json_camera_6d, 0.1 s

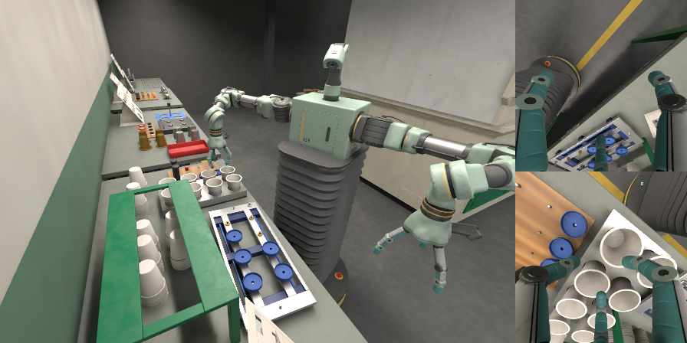R -204 -47 1216, -2 87 49, 51 43 -75, 70, tips 0 -43 147, 37 22 147, -38 22 146. L 398 225 611, -2 87 49, 18 49 -85, 142, tips 0 82 147, 71 -41 147, -71 -41 147. Base. Camera 708, 2 -87 -49
{"right": {"position": [-0.204, -0.047, 1.216], "rotation": [0.861, -0.233, 0.452, 0.509, 0.430, -0.746], "gripper": 0.070, "thumb": [0.000, -0.043, 0.147], "index": [0.037, 0.022, 0.147], "middle": [-0.038, 0.022, 0.146]}, "left": {"position": [0.398, 0.225, 0.611], "rotation": [0.984, -0.065, 0.165, 0.175, 0.489, -0.855], "gripper": 0.142, "thumb": [0.000, 0.082, 0.147], "index": [0.071, -0.041, 0.147], "middle": [-0.071, -0.041, 0.147]}, "base": [0.000, 0.000, 0.000]}

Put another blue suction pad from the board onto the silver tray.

{"right": {"position": [-0.222, -0.062, 1.282], "rotation": [0.880, -0.217, 0.422, 0.474, 0.440, -0.763], "gripper": 0.071, "thumb": [0.000, -0.043, 0.147], "index": [0.037, 0.022, 0.147], "middle": [-0.038, 0.022, 0.147]}, "left": {"position": [0.398, 0.225, 0.611], "rotation": [0.984, -0.065, 0.165, 0.175, 0.489, -0.854], "gripper": 0.142, "thumb": [0.000, 0.082, 0.147], "index": [0.071, -0.041, 0.147], "middle": [-0.071, -0.041, 0.147]}, "base": [0.000, 0.000, 0.000]}
